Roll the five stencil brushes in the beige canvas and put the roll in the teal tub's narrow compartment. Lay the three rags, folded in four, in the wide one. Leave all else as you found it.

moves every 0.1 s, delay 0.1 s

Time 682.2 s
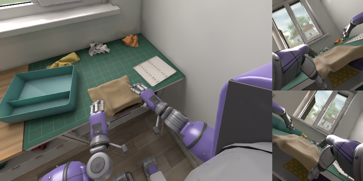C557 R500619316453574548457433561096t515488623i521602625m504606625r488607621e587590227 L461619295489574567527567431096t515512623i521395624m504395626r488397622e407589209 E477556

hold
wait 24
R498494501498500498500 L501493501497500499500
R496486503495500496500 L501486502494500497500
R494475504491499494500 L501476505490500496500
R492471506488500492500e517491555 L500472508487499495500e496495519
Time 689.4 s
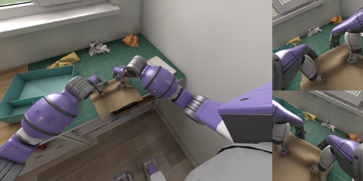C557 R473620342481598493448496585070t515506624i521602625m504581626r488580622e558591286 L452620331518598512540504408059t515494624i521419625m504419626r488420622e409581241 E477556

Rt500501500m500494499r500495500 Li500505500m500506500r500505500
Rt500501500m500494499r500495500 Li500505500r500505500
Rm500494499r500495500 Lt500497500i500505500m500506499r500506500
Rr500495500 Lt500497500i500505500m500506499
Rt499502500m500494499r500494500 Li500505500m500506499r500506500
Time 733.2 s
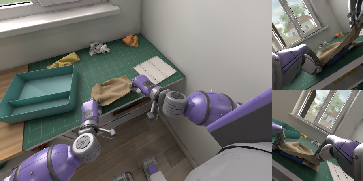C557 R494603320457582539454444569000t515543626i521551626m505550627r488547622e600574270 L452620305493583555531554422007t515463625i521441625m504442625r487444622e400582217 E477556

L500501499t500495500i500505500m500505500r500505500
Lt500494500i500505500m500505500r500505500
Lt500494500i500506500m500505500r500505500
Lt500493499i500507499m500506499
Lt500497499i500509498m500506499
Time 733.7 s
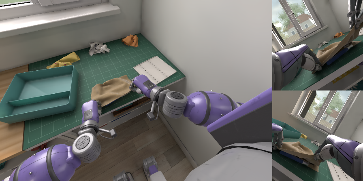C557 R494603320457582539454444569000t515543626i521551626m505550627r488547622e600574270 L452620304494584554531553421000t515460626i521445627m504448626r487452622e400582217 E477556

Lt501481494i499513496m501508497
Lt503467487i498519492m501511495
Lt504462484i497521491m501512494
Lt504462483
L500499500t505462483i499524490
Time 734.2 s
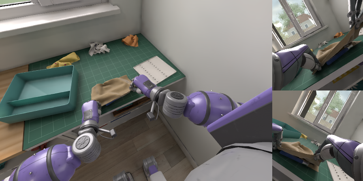C557 R494603320457582539454444569000t515543626i521551626m505550627r488547622e600574270 L452620304494584554531553421000t515459626i520446626m502451626r487453622e400582217 E477556

R500499501499500499500 L500495500t504462482m503510494
R499497503 L500490501t503461482m503508495
R498496504499500499500 L500484501t503461481i496524489
R497495504498500499500 L500479501t503460481m502508495
R496493506498500499500 L500476502t501459480i496525488m498510494e495493508
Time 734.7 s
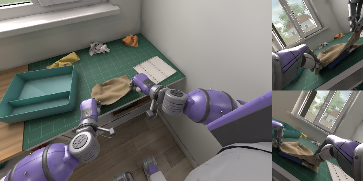C557 R494602321458583537454445570000t515543626i521551626m505550627r488547622e600574272 L452615305494584554531553421000t519459626i523446627m508452626r487453622e399581217 E477556

R496492508498500498500 L500476504499500500500
R495491509497500498500e495494516 L499476505498500499500
R495490510497500498500e494494517 L498477506497500499500
R494490511497500498500e493496516 L497477506497500499500
R494490511497500498500 L498478506497500499500
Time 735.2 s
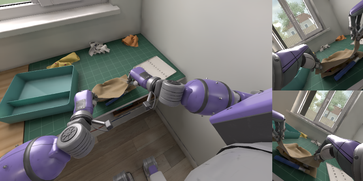C557 R492598326461586534452450572000t515543625i521551626m505550627r488547622e597572279 L451603307495586551532550419000t519459626i521446627m507452626r487453622e397578221 E477556

R495491509 L498481505498500499500
R497494506499500499500 L498487503498500499500
R498497503 L499493502
R499498501
hold
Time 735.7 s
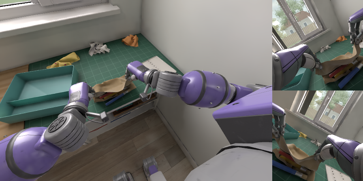C557 R490595329463587531451453574000t515543625i521551626m505550627r488547622e595571284 L451596308496587548532547418000t519458626i521446627m507452626r487453622e396575225 E477556

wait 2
R498496504 L498495503
R496490509499499499500 L495489507499500500500
R494484516498498499500 L492482513498500499500
R492480521498498499500 L490478516498500499500
R490478524498498499500 L487475519498500499500e493483515
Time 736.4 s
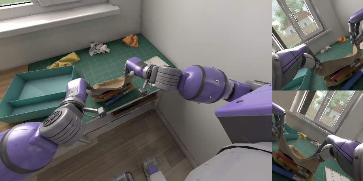C557 R488591332463588530450454573000t515543625i521551626m505550627r488547622e593570288 L449592311496588547533546417000t519458626i521446627m507452626r487453622e395573228 E477556

R489479525 L486477521e493482515
R488482526499499499500 L485481523498500500500e495484513
R487485527499500499500 L485484525498500499500e497486512
R486487528499500499500 L484486527e498487511
R487489528498500499500 L484489526499500499500
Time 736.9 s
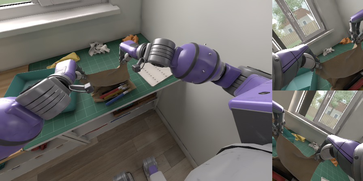C557 R483581345464590526447457573000t515543625i521551626m505550627r488547622e585566298 L442581323497590544533542416000t519458626i521446627m507452626r487453622e392565235 E477556

R490491522 L488491520
R492493516 L491493515499500500500
R496496508 L495496508
hold
Li497526488
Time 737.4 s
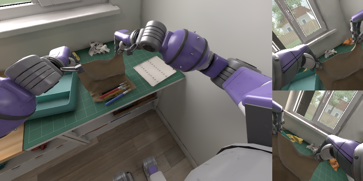C557 R478577356465590525447459574000t515543625i521551626m505550627r488547622e578564304 L436577332498591542534540415000t519458626i521446627m507452626r487453622e392561239 E477556

hold
hold
hold
hold
B506501500
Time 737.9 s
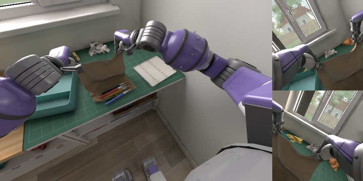C557 R478577356465590525447459574000t515543625i521551626m505550627r488547622e578564304 L436577332498591542534541415000t519458626i522446627m506456623r487453622e392561239 E477556

Lt501460480 B519502500
R499501502 B533504500
R498503505499500499500 B540505500
B535505500
B521503501
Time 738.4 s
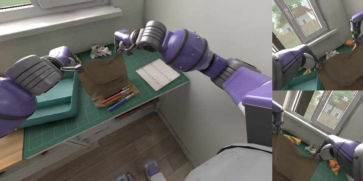C556 R477575361465590524446459574000t515543625i521551626m505550627r488547622e578562310 L436575337497591542535541415000t519458626i522446627m506457623r487453622e393559242 E477556

hold
hold
hold
hold
hold
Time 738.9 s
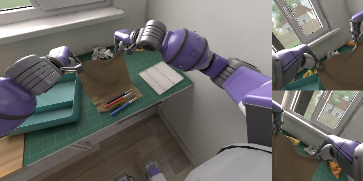C556 R481578354465590524446459573000t515543625i521551626m505550627r488547622e581565304 L439578330497590543535541416000t519458626i522446627m506457623r487453622e396563236 E477556

hold
hold
hold
hold
R497503506 L497503506
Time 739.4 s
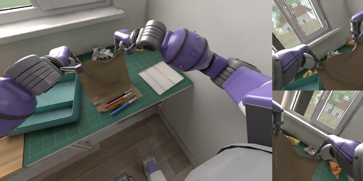C557 R481579354465591524446459573000t515543625i521551626m505550627r488547622e581565304 L439578330497590542535541416000t519458626i522446627m506457623r487453622e397563236 E477556

R493507512499500499500 L493507512499500499500
R489512519498500498500 L489512519498500499500
R486515524497500498500 L486515525497500499500
R485516527497500498500 L486517527497500499500
R485517526498501498500 L486517526497500498500
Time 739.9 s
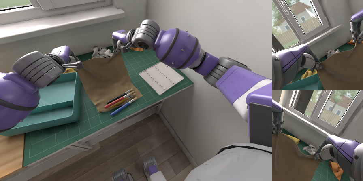C557 R477583361467592521445463574000t515543625i521551626m505550627r488547622e575566306 L435583337498592540535538414000t519458626i522446627m506457623r487453622e398563238 E477556

R486517525498501499500 L486518525497500498500e506498511
R487519522498500499500 L487518522498500499500
R488520520498500498500 L488520520498500499500
R489522518498500498500 L489522518498500499500
R490521518498500499500 L490521518498500499500
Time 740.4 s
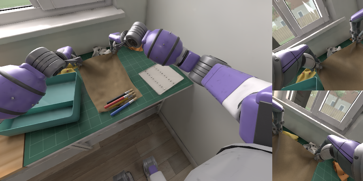C557 R470593373470594517444468576000t515543625i521551626m505550627r488547622e562567310 L428593349501594535536532413000t519458626i522446627m506457623r487453622e402563244 E477556

R490522518498500499500 L490522517498500499500
R490520517499501498500 L490520517498500499500
R491520515499501498500 L491520515498500500500
R493519513499500499500 L492518513498500500500
R494517511499500499500 L494518511
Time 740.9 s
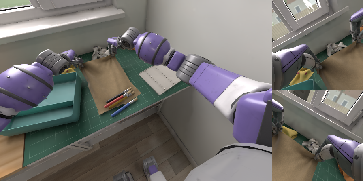C557 R464604382473595514443472577000t515543625i521551626m505550627r488547622e551567311 L423604358502595531537528411000t519458626i522446627m506457623r487453622e407565249 E477556

R495515510499500499500 L495516510499500499500
R494516509 L495517508
R495516508 L495515508
R495516508499500499500 L495516508499500500500
R496513507 L496512507e506497509
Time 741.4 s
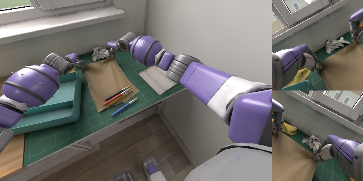C557 R462613387474596512443474578000t514543625i521551626m505550627r488547622e542567311 L420613363503596529537526411000t519458626i522446627m506457623r487453622e412566254 E477556

R497509505 L497509505e504497507
R499505503 L498504503e502499503
hold
hold
L500500500
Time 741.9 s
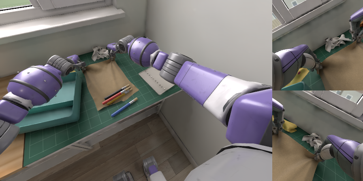C557 R460617389474596511442476578000t514543625i521551626m505550627r488547622e537566311 L419617365504596528537525410000t519458626i522446627m506457623r487453622e414566256 E477556

hold
hold
hold
L501500499
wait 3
L500501500499501500500
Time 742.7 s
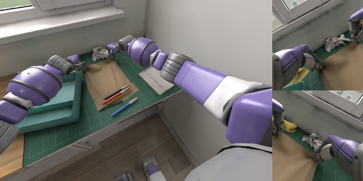C557 R460617389474596511442475578000t514543625i521551626m505550627r488547622e537566311 L419617365503596528537525410000t519458626i522446627m506457623r487453622e414566256 E477556

R499503502498500499500 L499501500499504499500
R499506504497500497500 L499502500499507499500
R498507505496500497500 L499503500499510498500
R499507504496500497500 L500503500499510498500
hold
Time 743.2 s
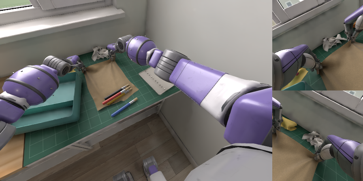C557 R460619391477597507442481579000t514543625i521551626m505550627r488547622e532563311 L419618365508596526527523406000t519458626i522446627m506457623r487453622e413564256 E477556

hold
L500500500500500500500
hold
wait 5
R500496500t504533484i498481491m500489493r500502500
R500492500499500499500t502513494i499497499m499501497r499511501 L499500500500501500500
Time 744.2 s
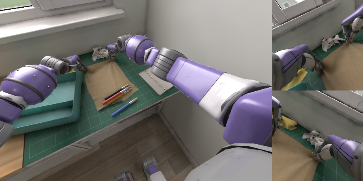C557 R460620391479598506441482579000t514543625i521551626m505550627r488547622e529561311 L419618365510596525524523406000t520458626i522446627m506459622r487453622e412563256 E477556

R500487500t501487499i500512500m499515498r499523502 L499500500500502499500
R500484501499500499500t501482500i500517500m499518499r500517500 L499500500499502499500
R500483499498500499500t501477499i500518499m499517499r501508499 L500500500499502499500
R500482495t500486500i500511499m500509500r501506499 L501500501499502499500
R502482487499500499500t500494500i500503499m500503500e524499505 L500500500500502499500
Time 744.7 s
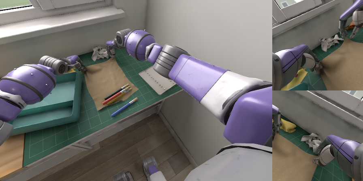C557 R460613391480598504441485579024t515528625i521567626m504568625r487566622e531559313 L419618365511596524522521405000t520458626i522446627m506459622r487453622e412562257 E477556

R504483477499500498500t500500501e533503504 L500500500500503499500
R506483466498500498500t500501500m500499500 L499500500500504500500
R507484459498500498500 L500500500500504500500
R508486457 L500499500500503500500
R508491454498500498500 L500500500500503500500
